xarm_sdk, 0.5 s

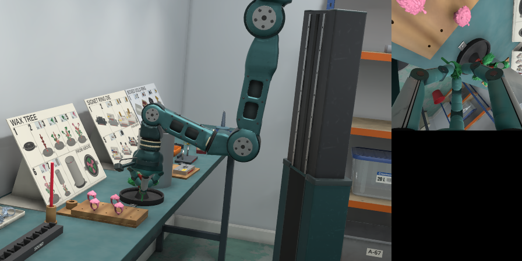R 347 -176 94, -2 -57 -82, -16 -81 57, 16, tips 0 -15 152, 16 9 152, -14 8 153. Base. Camera 567 1388 570, -22 -96 -19, -97 21 8
arm.set_servo_cartesian([347.0, -175.8, 93.8, 145.5, -4.2, -8.3])
arm.set_gripper_position(94)
arm.move_thumb(0.0, -14.6, 151.8)
arm.move_index(15.9, 9.2, 152.4)
arm.move_middle(-14.3, 8.3, 152.7)
base.move(0.0, 0.0, 0.0)

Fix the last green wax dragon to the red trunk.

arm.set_servo_cartesian([301.7, -219.5, 101.9, 152.2, -25.1, 8.2])
arm.set_gripper_position(9)
arm.move_thumb(0.0, -13.1, 151.0)
arm.move_index(12.0, 7.2, 150.9)
arm.move_middle(-10.4, 7.3, 151.7)
